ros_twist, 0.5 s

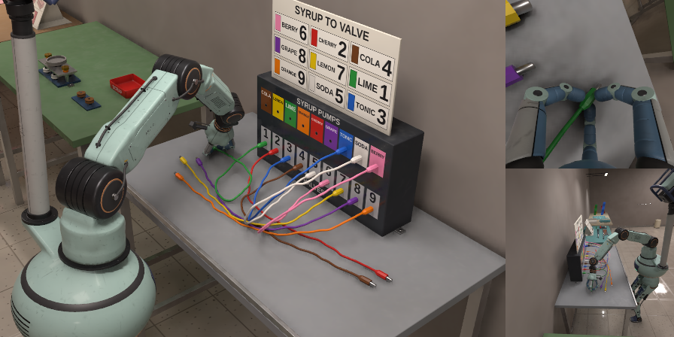R 578 399 9, 9 55 -83, 91 29 29, 16, tips 0 -16 132, 14 8 132, -14 8 132. Base. Camera -477 -1204 1101, 52 68 -52, 79 -61 0

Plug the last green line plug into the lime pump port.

twist: {linear: {x: 0.000, y: -0.001, z: 0.033}, angular: {x: 0.34, y: -0.04, z: 0.02}}
gripper: {position: 0.000}
thumb: {thumb_x: 0.000, thumb_y: 0.010, thumb_z: -0.005}
index: {index_x: -0.008, index_y: -0.005, index_z: -0.006}
middle: {middle_x: 0.008, middle_y: -0.005, middle_z: -0.005}
cmd_vel: {linear: {x: 0.000, y: 0.000}, angular: {z: 0.000}}
